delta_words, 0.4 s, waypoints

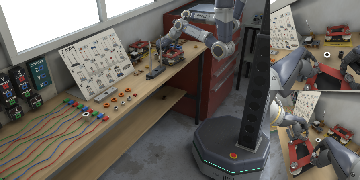R 205 619 1567, -1 85 -53, -100 1 2, 9, tips 14 30 124, 16 63 125, 7 44 68, -9 39 59, -21 39 53. L 129 619 1494, 1 95 31, 100 0 -4, 8, tips 15 -30 124, 16 -62 125, 7 -44 65, -10 -41 58, -22 -41 53. Base. Camera 698, -4 51 86, 100 8 0

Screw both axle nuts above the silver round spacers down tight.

R left 2 ccw 39 open 1t499499500i500500500m500500500r500501499l501501499 L right 1 away 2 ccw 36 open 1t501501500i500500500m500500500r500500500l501500499 B500500500
